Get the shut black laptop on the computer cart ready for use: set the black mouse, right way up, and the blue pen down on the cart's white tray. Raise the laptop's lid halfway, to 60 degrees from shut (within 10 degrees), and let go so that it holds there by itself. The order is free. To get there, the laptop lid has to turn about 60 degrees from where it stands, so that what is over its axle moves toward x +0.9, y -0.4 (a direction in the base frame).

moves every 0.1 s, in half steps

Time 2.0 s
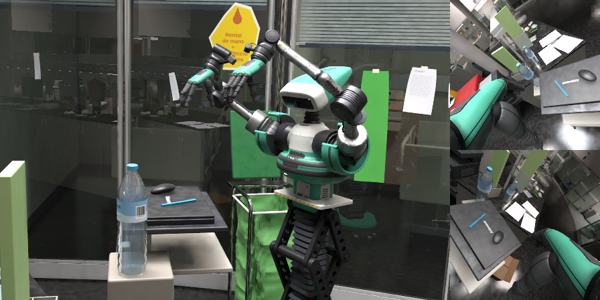C511 R477550754500600500419500442096t515488623i521606624m504606625r487607622l472604602e496547842 L514539688500600501582500558096t515512623i521394624m504394625r487393622l472396602e603539686

hold
Lm500502500
L500500500i498500500m500519499r500511501l500502501
R500500500 Li496500500m500544485r500542494l502524507
Li495500500m501554462r502563467l506554496
Lm502540457r503549448l507560468
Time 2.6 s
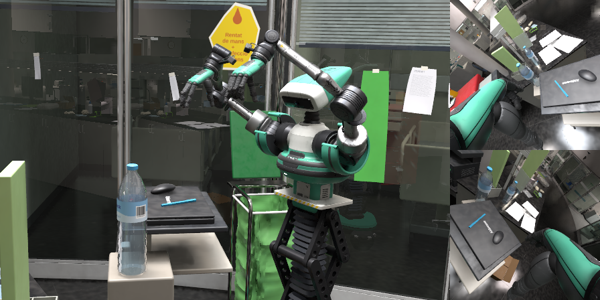C511 R477550754500600500419500442096t515488623i521606624m504606625r487607622l472604602e496547842 L514539688500600501582500558076t515512623i517395624m505448598r489451601l476439605e603539686

Li498500500m502516470l505537455
Lm501504488r501503481l501510466
Lm500501494l500500486
Li500501500m500500496r500500495l500499494
Lt500494501i500506501m500500497
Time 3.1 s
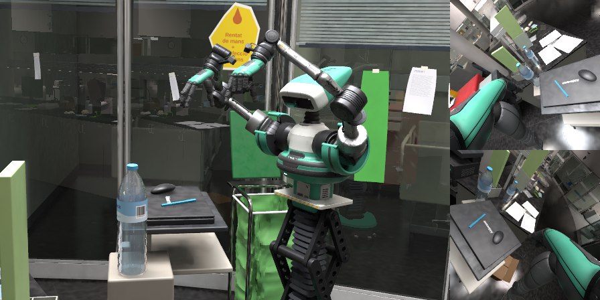C511 R477550754500600500419500442096t515488623i521606624m504606625r487607622l472604602e496547842 L514539688500600501582500558071t515512623i515396624m506456575r490460568l479461561e603540686

Lt500489501i500511501
Lt500488501i500514498
Lt500489499i500514492
Lt500489493i500514484
Lt500487485i501511486
